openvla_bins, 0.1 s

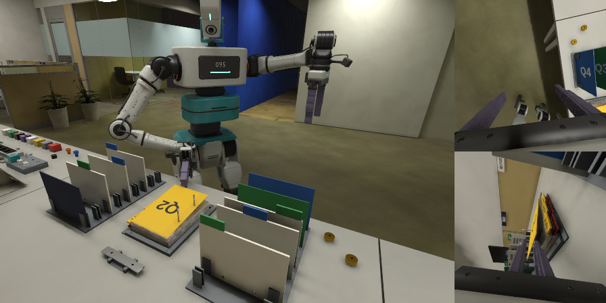R -161 114 880, 8 47 -88, -2 88 47, 19. L 324 -132 894, -1 93 38, -53 31 -79, 128. Base. Camera 512, 1 -93 -38

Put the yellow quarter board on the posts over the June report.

127 115 118 125 117 134 53 128 128 128 128 128 128 255 128 128 128
